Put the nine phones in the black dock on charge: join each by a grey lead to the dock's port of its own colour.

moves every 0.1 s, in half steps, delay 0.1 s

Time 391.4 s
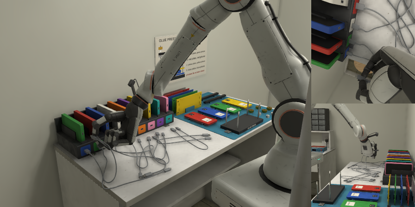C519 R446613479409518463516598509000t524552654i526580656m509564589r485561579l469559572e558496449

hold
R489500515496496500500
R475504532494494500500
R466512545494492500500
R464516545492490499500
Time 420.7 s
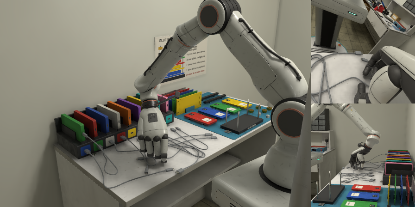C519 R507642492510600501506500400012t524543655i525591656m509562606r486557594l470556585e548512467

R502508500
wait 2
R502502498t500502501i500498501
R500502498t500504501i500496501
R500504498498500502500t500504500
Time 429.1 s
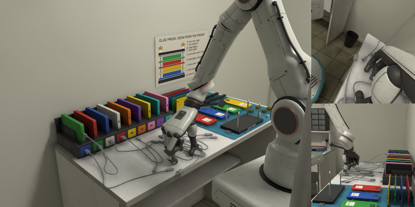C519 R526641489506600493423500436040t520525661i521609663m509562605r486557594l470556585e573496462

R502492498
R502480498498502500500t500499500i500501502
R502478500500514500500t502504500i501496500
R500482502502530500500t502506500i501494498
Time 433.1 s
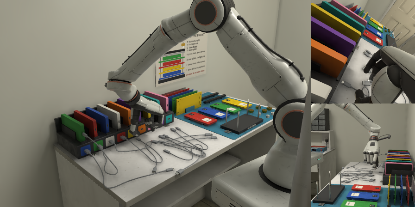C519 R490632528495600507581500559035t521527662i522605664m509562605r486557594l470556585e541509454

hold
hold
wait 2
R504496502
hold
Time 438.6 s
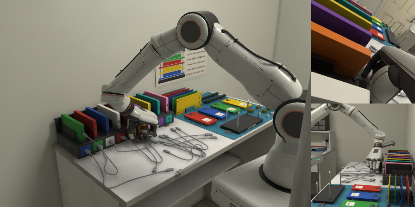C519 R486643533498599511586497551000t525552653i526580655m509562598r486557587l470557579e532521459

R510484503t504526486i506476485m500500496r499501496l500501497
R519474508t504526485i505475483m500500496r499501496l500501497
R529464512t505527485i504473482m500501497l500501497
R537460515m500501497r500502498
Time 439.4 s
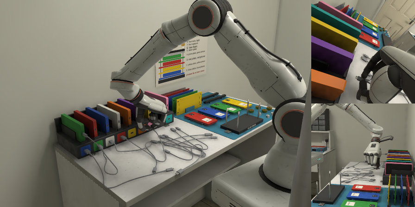C519 R496631536497599511586497552000t523553654i526580657m509564590r486560580l469559573e541510457

hold
hold
hold
R502498498
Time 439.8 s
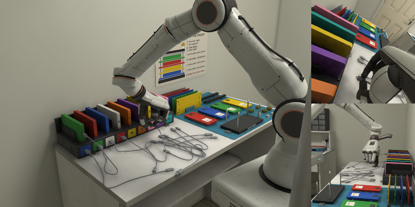C519 R498628535498599510586497551000t523553654i526580657m509564590r486560580l469559572e543509457

hold
R502498498
hold
R502498498
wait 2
R502490498497498508500
R500482496493498517500
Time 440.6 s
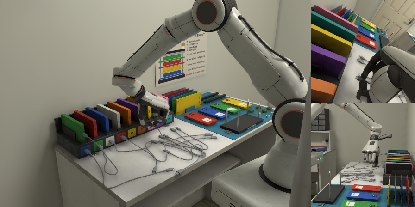C519 R497628535497599510586497552000t523553654i526580657m509564590r486560580l469559572e543509456

R497472490488498525500
R493468483485498531500
R488466475485496535500
R484472469485496535500
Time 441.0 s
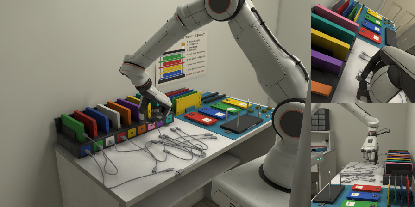C519 R495623532478597502583518552000t523553654i526580657m509564590r486560580l469559572e551502454

R479476462485496535500
R473478458483498535500
R470482453481498535500
R468486449481498533500
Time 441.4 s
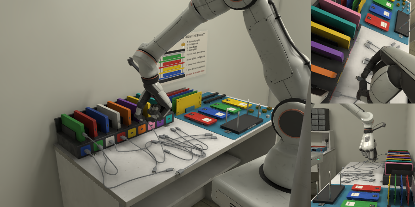C519 R488618523454588491574544551000t523553654i526580657m509564590r486560580l469559572e561495449

R466486447479498532500
R462486445479498534500
R460490443477498534500t507528483m500500499r499501499
R460494443477498532500
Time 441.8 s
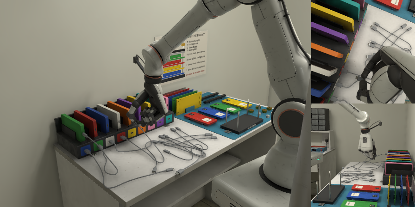C519 R478614511434572479560567543000t523553654i526580657m509564589r486560580l469559572e566491446

R460496445476500530500
R460496447474500530500
R464498453474500530500
R465500457474500530500
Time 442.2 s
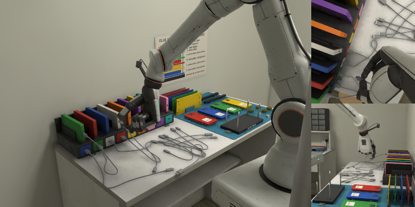C519 R468613499421552469544585530000t523553654i526580657m509564589r485561579l468559572e567491446

R467502463472500530500
R471504468472500528500
R478504476474502528500
R481504484474504528500
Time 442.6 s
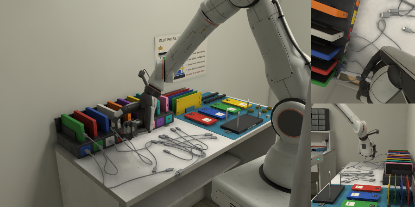C519 R460612491412528462525596512000t523553654i526580657m509564589r485561579l468559572e564494450

R488504495480504524500
R494504500484504519500
R498500500491502511500
hold
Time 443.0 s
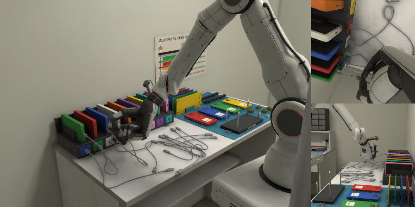C519 R457612490408509462511599498000t523553654i526580657m509564589r485561579l468559572e561497457

hold
hold
R489500513500494500500
R474504530500488498500
R464512543502482494500t508528483
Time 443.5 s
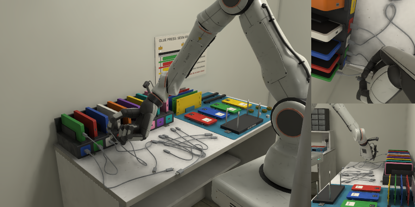C519 R456612491408508461510600497000t523553654i526580657m509564589r485561579l468559572e560499459

R464516545504480494500
R467520541502480496500
R471522534502484496500
R482518523502492498500
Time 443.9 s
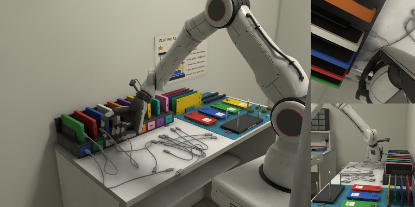C519 R449616500416512448514599501000t526552655i526579657m509564589r485561579l468559572e553509468

R491510511
R498504504
hold
hold
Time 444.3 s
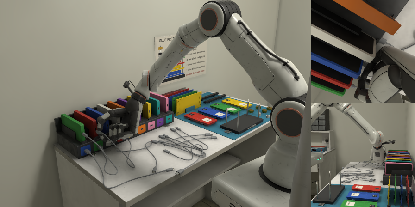C519 R446619503418513445515599502000t528552655i526579657m509564589r485561579l468559572e550514471

R506496495504498504500
R513496487509494507500
R517496485509492509500
R515496485509492509500t502528483
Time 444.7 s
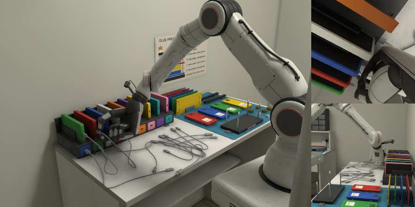C519 R447619502419513444512599506000t528552655i526579657m509564589r485561579l468559572e550513470

R511498493
hold
hold
hold
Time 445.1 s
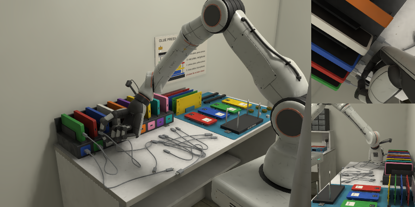C519 R449619500420513441508599510000t528552655i526579657m509564589r485561579l468559572e551511470

R496494506498508500500
R489492513498514500500
R489494513
R491498511500504500500
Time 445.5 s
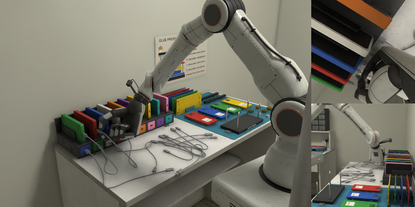C519 R447618502417512446509599509000t528552655i526579657m509564589r485561579l468559572e552511469

R495498508
hold
R502498500t501528483
hold
hold
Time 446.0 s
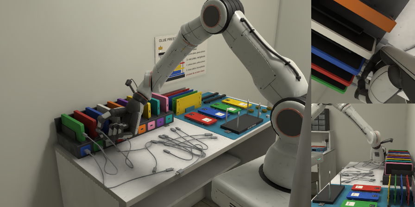C519 R446618504416512447509599508000t528553655i526579657m509564589r485561579l468559572e551512470

hold
R502498500
hold
R500500502
R500498504
R500498504
R500498502
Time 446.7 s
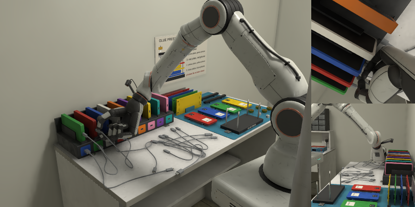C519 R445619504416512447509599508000t528553655i526579657m509564589r485561579l468559572e551512470

R500498502t500528483i506473481
R500498502
hold
hold
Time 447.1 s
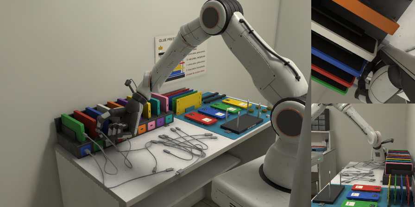C519 R445619505416512447509599508000t528553655i526580657m509564589r485561579l468559572e550513471

R500496502498500498500
R498496504496500496500
R498496504494500496500
R496494506494500498500
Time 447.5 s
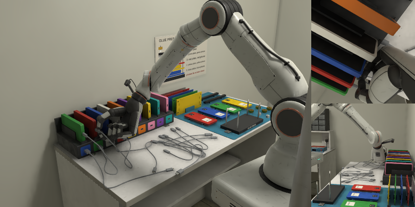C519 R445619505417513446511599507000t527553655i526580657m509564589r485561579l468559572e550513471

hold
R498494504500500500500
hold
hold
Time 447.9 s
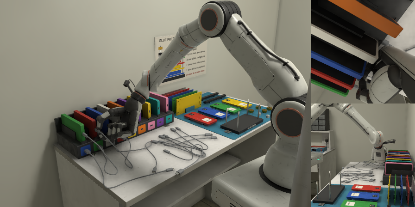C519 R444619505417513446513599504000t524553655i526580658m509564589r485561579l468559572e550514472

R498496504498500500500
R498498504496500498500
R496496506494500496500
R496496506494500496500
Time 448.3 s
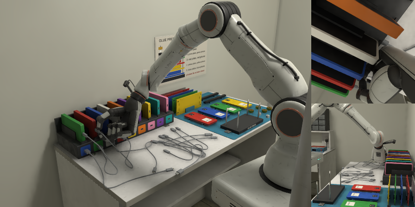C519 R444619505417513446514599502000t524553655i526580658m509564589r485561579l468559572e549515472

Rt504527484i506472479
R498496502500500500500
hold
hold
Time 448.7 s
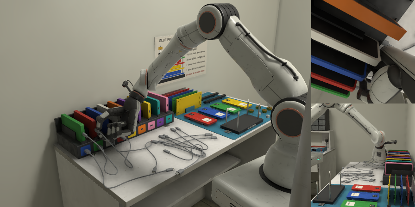C519 R444619506417514446517599500000t523553654i526580658m509564589r485561579l468559572e549516473

R498496502498500500500
R496496504
R494496505496500498500
hold
hold
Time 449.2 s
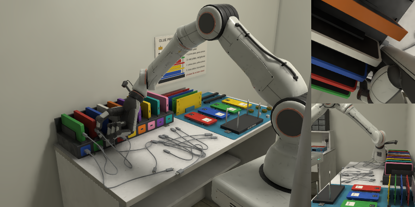C519 R444619506417514446518598498000t522553654i526580658m509564589r485561579l468559572e548517473

R498498502500498500500
hold
hold
R498498498t505520489i505478485
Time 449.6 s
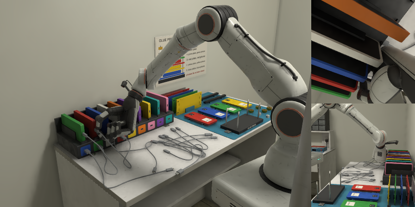C519 R443619507418515445519598497000t522553654i526580658m509564589r485561579l468559572e548518474

R500498496t501507497i501492496
R502498494502500498500t500499500i501500500
R502496494504500496500i500502500
R502496494507500493500t500498500i500503500
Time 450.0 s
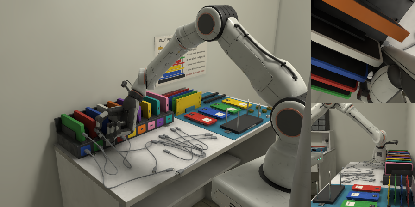C519 R443619506417515446520598498000t522553654i526580658m509564589r485561579l468559572e548517473

R502496498509500489500t500497500i500503500
R506494498511500487500t500494500i499506500m500499503r500499502l500499502
R510492501511498487500t502492500i499508499m500499508
R520486504509500489500t502494500i499506499m500499508r500497509l501497507
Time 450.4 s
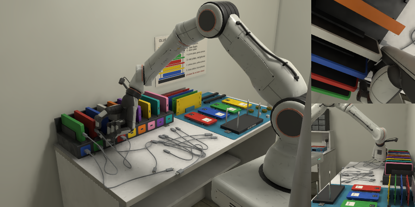C519 R444619506419525447527596504003t522549654i526584658m509564589r485560580l468559573e548514470

R528480506509500493500m500500509r500498506l501499504
R536472505m500500508l502498507
R538462505504498496500t501500500m500499507r500500503l501499506
R530468504519488493500m500500503
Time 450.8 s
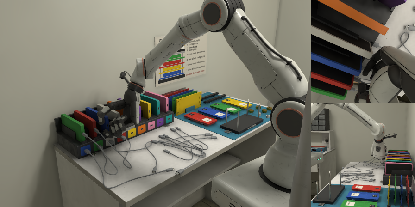C519 R449616507421532449532594510012t524543654i525590657m509562601r485558587l469556579e551509467

R518478497537478489500i500499499m500500502r500500503
R513484491551468486500r500500503l501500501
R517484489558462483500i500499500r500500503l501500501
R521488486560456483500r500500503
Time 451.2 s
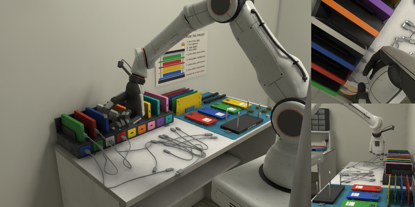C519 R455612507431550448535586537011t524544654i525590656m509562605r486557591l469555584e555502459

R522492482560452483500
R522496482557450485500
R521496484555448484500
R521498484551444486500
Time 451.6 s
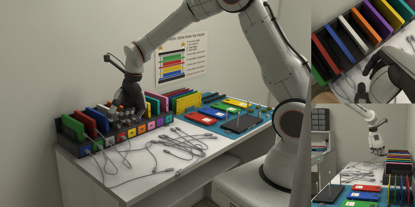C519 R460612505456578456523557579011t525544654i525590657m509562605r486557594l470555585e558495448

R519498483547442488500
R522500480547440488500
R524502478545438490500
R528506474539436491500
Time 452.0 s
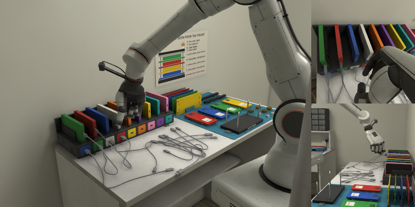C519 R466612503479594475489523597011t525544654i525590657m509562605r486557594l470555585e562491440

R532508473535434493500
R537510467530432496500
R541512463524434498500
R539514465518442501500
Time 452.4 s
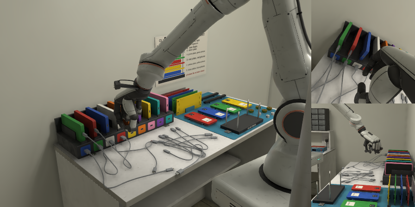C519 R473615498493600495443500582011t525544654i525590657m509562605r486557594l470555585e570487434

R534514473512454503500
R532516474508458505500
R535520469506452504500
R539524463508440503500
